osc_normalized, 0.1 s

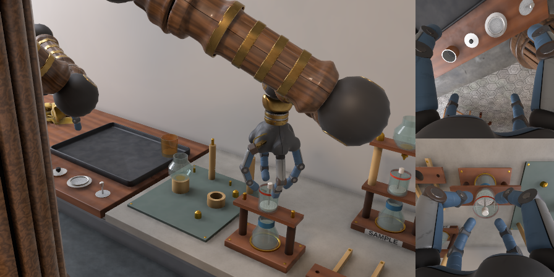R 458 -454 976, 0 0 -100, 87 49 0, 70, tips 0 -45 178, 41 0 179, 0 45 179, -42 0 179. L 560 331 995, 0 0 -100, 0 -100 0, 195, tips 0 110 179, 110 0 179, 0 -110 179, -110 0 179. Base. Camera -626 -664 1592, 86 31 -41, 35 -94 2

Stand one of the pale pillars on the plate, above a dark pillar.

[0.000, 0.000, 0.000, 0.000, 0.000, 0.000, 0.37, 0.000, 0.000, 0.000, -0.007, 0.000, 0.003, 0.000, -0.012, -0.001, 0.000, 0.000, 0.000, 0.000, 0.000, 0.000, 0.000, 0.000, 0.000, -1.00, 0.000, 0.000, 0.000, 0.000, 0.000, 0.000, 0.000, 0.000, 0.000, 0.000, 0.000, 0.000, 0.000, 0.000, 0.000]
